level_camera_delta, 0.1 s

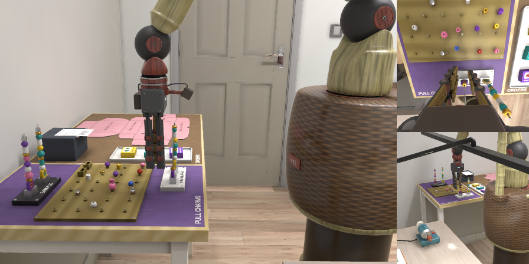R -102 300 815, 1 100 0, -1 0 100, 26. Base. Camera 368, 0 27 96, 100 -1 0

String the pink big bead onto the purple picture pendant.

R450506480500500500500 B500500500
